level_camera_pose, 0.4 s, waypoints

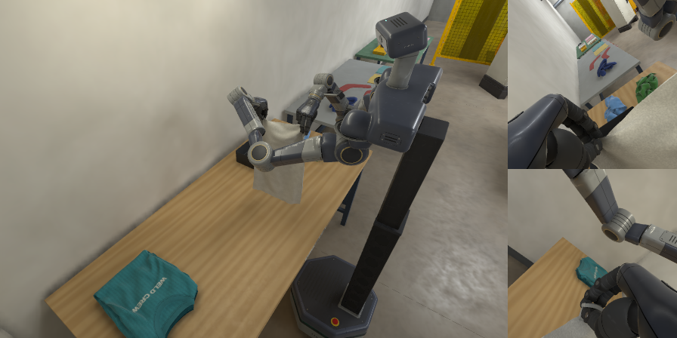R 228 674 1067, -14 97 -21, -55 -25 -80, 0, tips 19 46 122, 25 56 125, 6 54 124, -10 43 56, -22 42 51. L 38 676 1192, 15 96 22, -54 26 -80, 0, tips 17 -45 122, 21 -57 126, 4 -53 124, -10 -43 56, -22 -42 51. Base. Camera 1987, 0 64 77, 100 0 0
R557668517486597479445475420000t500500500i500500500m500500500r500500500l500500500 L509669548515596522446526420000t500500500i500500500m500500500r500500500l500500500 B500500500

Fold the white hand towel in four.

R558668518485597479445474420000t502530482i495480490m499484491 L511669549515597521446526420000t503471483i498521491m500515491 B503509501
